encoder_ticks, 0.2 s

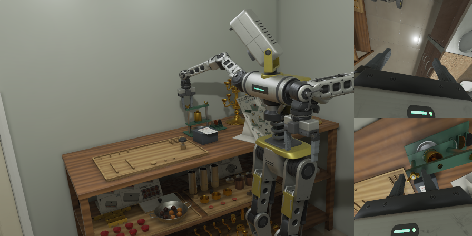R joints 43 113 -78 63 -59 71 42, 136 -734 202, 1 0 -100, -100 10 -1, 43. L joints 33 114 -30 118 110 -85 15, 286 443 299, 0 0 -100, 0 100 0, 110. Torso joints 487. Base. Camera 1091 1279 774, -38 -88 -28, -90 42 -9
2541,3338,1159,2770,1382,2851,2528,43,2427,3344,1706,3395,3300,1076,2218,110,487,0,0,2048

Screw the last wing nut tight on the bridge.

2591,3333,1149,2768,1343,2875,2214,43,2427,3344,1709,3394,3301,1074,2218,110,486,0,0,2048
